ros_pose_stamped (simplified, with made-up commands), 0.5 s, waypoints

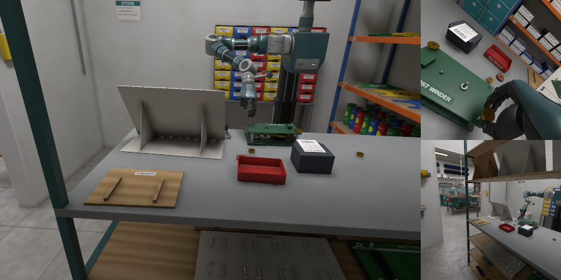R 417 -352 116, 1 0 -100, 100 -9 1, 19, tips 15 30 124, 24 63 125, 6 65 125, -10 43 56, -22 42 51. Base. Camera 1534 -607 455, -92 6 -39, 5 100 2
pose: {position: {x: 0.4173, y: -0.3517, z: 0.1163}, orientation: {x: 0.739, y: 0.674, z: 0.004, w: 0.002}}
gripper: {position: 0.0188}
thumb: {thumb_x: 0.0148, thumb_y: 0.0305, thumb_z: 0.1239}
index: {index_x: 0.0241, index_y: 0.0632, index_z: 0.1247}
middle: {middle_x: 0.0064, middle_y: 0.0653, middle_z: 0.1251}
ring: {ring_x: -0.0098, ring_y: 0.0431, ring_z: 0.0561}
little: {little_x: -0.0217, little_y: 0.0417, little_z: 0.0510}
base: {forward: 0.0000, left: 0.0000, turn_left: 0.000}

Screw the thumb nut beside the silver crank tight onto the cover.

pose: {position: {x: 0.4188, y: -0.3503, z: 0.0942}, orientation: {x: 0.740, y: 0.673, z: 0.004, w: 0.001}}
gripper: {position: 0.0040}
thumb: {thumb_x: 0.0153, thumb_y: 0.0480, thumb_z: 0.1183}
index: {index_x: 0.0229, index_y: 0.0563, index_z: 0.1227}
middle: {middle_x: 0.0058, middle_y: 0.0549, middle_z: 0.1208}
ring: {ring_x: -0.0100, ring_y: 0.0427, ring_z: 0.0557}
little: {little_x: -0.0211, little_y: 0.0409, little_z: 0.0512}
base: {forward: 0.0001, left: 0.0000, turn_left: 0.000}
